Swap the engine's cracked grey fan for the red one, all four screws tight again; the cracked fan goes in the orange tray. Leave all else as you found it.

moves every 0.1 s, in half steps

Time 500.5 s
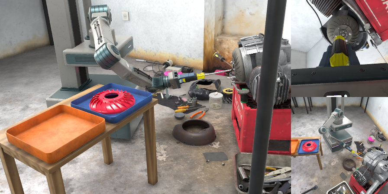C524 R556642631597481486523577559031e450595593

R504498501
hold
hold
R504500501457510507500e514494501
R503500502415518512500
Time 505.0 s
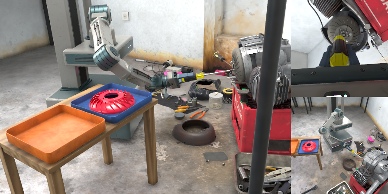C524 R555642632597482484524577559031e449597593

R502496507
hold
R506498499
R508500493
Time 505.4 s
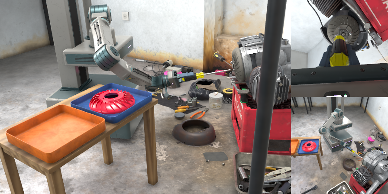C524 R556641632597481484524577559031e450597593

R506500495
hold
hold
R503500500457508507500
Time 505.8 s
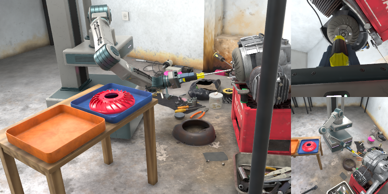C524 R556642632597481485524577559031e450596593

R503502500413516514500e530478498
R503504500388522517500
R504504498388522517500
R504502498388522517500
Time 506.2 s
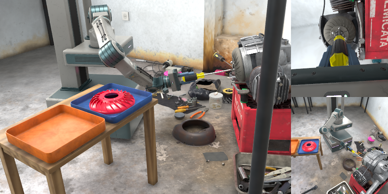C524 R556642632597481486519598496031e457592593

R504502495385522517500
R504502495385522517500
R502502494387524516500
R502500494387524516500
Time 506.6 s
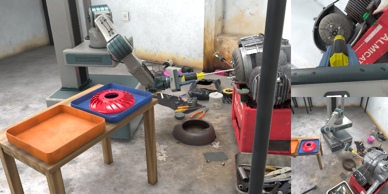C524 R556643632597481486503568426031e466586594

R503498492387524516500
R501498493387524516500
R502498494387524516500
R501496493387524516500
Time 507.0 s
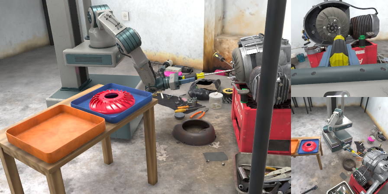C524 R556643631597482486485495401031e477579597

R502496494387522516500e548472522
R502494494387522516500
R501494496395520515500
R502494497430514509500
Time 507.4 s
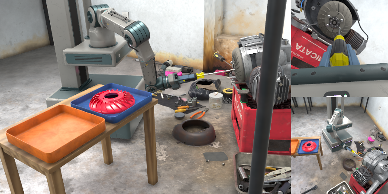C524 R556642630597482486477427435031e487573602

R501498498
R494500498
R487500500507500498500
R488500503547492491500
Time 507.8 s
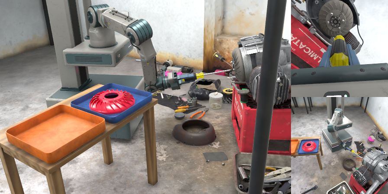C524 R555642630597481486477420445031e488572603

R494500505592484486500
R499498504620478482500
R501498506623474482500
R502496504624474480500
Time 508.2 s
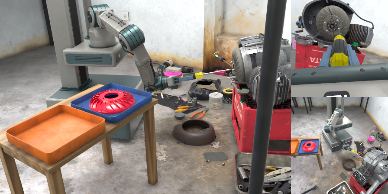C524 R554642631597481485481480404031e478578598

R500498503624474480500e437534477
R502496504626476481500
R501498506623476482500
R501496506623476482500
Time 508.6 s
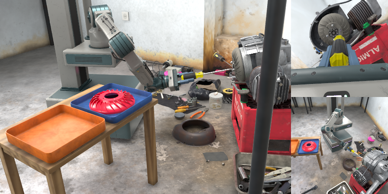C524 R555642632597481485500563422031e466585594

R500498503624474480500
R499498502624474480500
R498500499623476482500e444538497
R500498500625476483500
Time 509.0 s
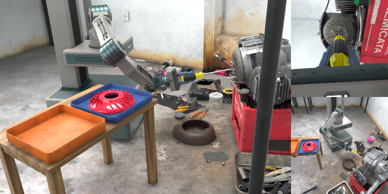C524 R555642632597481485519598498031e456592593

R500500500619476484500
R503498500585482485500
R504498498547490491500
R504498498
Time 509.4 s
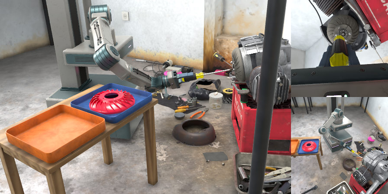C524 R555642632597481486524579557031e449597593

R502500497
R504502495500500500500
R502502494
R502500494
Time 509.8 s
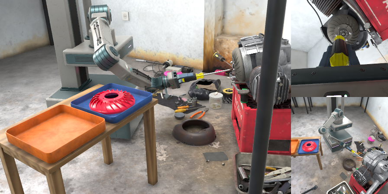C524 R555642632597480486524577559031e449597593

R502500494
R502500494499502502500
hold
R504500498
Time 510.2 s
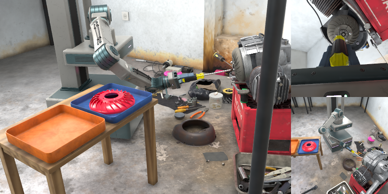C524 R556642631597481487523577559031e449596593

R506498502
R505498504
R503498502
hold
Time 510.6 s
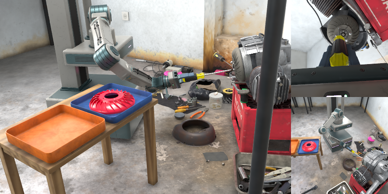C524 R556642632597481486524577559031e449596593

R503498500
hold
R503498500478506503500
R504500501437514509500
R503502502402520515500
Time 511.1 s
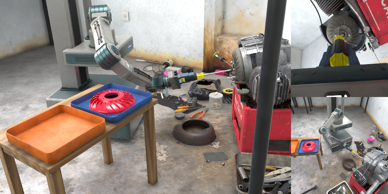C524 R556642632597481486523587543031e451595593

R504502501388522517500
R504504498387522516500
R504504498387522516500
R504502498388524517500
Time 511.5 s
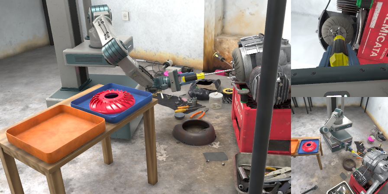C524 R556643632597481486514593467031e461589593

R504500495387524518500
R502500494387524518500
R503500492387522516500
R502500494387524516500
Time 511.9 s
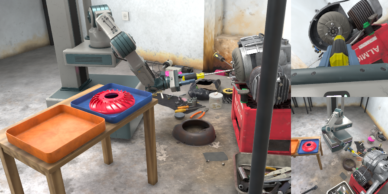C524 R556643631597481486495543410031e471583595

R502498494387524516500e549468515
R502496494387524516500
R502496494388522517500
R502494494388522517500
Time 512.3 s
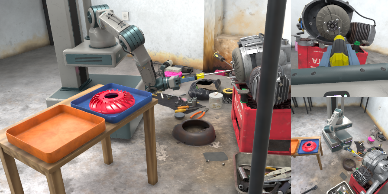C524 R556643630597481486480467408031e481577599

R501494496388522517500
R502496497409518513500
R502496497451510505500
R498498499484504501500
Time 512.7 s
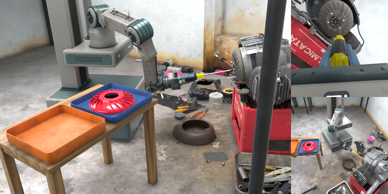C524 R556642630597481486477420444031e490572604

R490500500
R486502502526498495500e478512486
R490502503573488488500e454522472
R498498503609480483500e437524464
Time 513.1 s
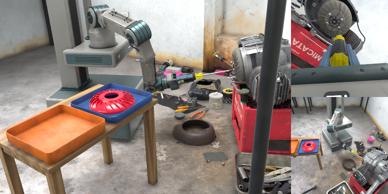C524 R554643630597481485476426437031e486574602

R500496503623476482500
R499498504624474480500
R501498506624474480500
R502498504624474480500
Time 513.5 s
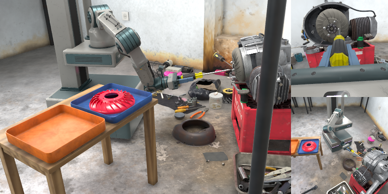C524 R554642631597481485487513402031e473580596

R500498503623476482500
R500498503623476482500
R500498503624474480500
R502498501624474480500e445536493
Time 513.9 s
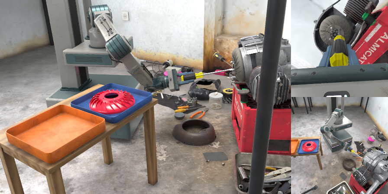C524 R555642631597481485508584446031e463587593

R500498500623474482500
R500498500625476483500
R500498500626476481500
R500498500603480484500
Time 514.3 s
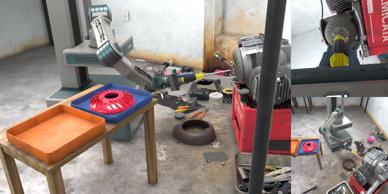C524 R555642632597482485522592531031e452593592

R504498498564486489500
R506498499529494495500
R505498504511498499500
hold
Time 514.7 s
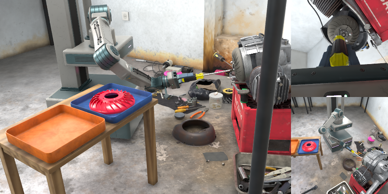C524 R555642632597481485524577559031e449596593

R504498505
R504498505
hold
R504498505
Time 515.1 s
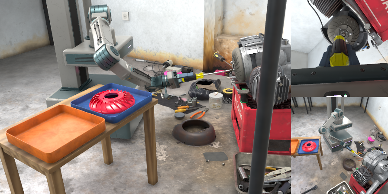C524 R555642632597482484524577559031e449596593

R504498508
R506498505
R508498496
R506500495
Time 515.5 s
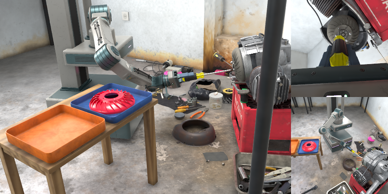C524 R556641632597482485524577559031e450596593

hold
R504498498
hold
hold
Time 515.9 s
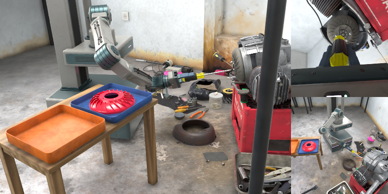C524 R556642632597482485524577559031e450596593

R504500498455508506500
R503502500413516511500
R503504500389522515500
R504502498387522516500
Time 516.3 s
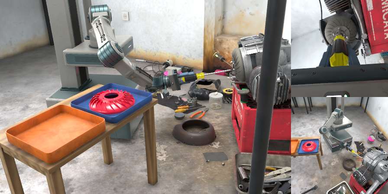C524 R556642632597481485521596516031e455593593

R502502497385522517500
R504502495385522517500
R504502495387522516500e544472506
R504502495387522516500
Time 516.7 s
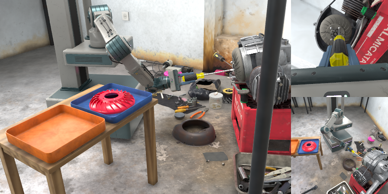C524 R556643632597481486509586449031e465587594

R502500494387524516500
R502498494387524516500
R503498492387524516500
R502496494387524516500
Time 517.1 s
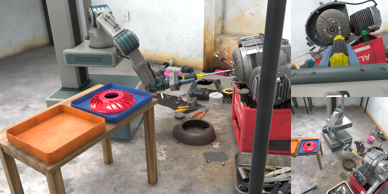C524 R556643631597482486489516402031e474581596

R501496493387522516500
R501494493387522516500
R502494494385522514500
R502494494392522515500
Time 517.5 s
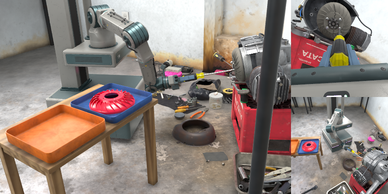C524 R556643630597482486478441422031e485574601

R502494497430514509500
R501496496469506504500
R494498498e488508493
R487500500505500496500e469518481
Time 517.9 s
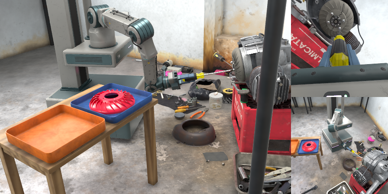C524 R556642630597482486477419446031e489572604

R488500503547492491500e442532467
R494500505592482486500
R499496504619476481500
R501496506624476480500
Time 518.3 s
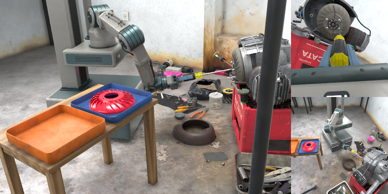C524 R554642631597481485479459411031e478578598

R502496504626476481500
R500498503625474483500e451526485
R500498503623474482500
R499498504623476482500
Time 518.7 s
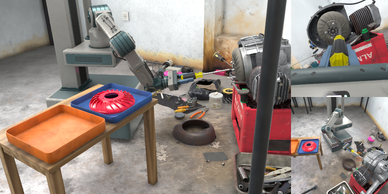C524 R554642632597481485495544410031e467583594

R501498506624476480500
R500498503624476480500
R502498501624474480500
R499498502626474481500
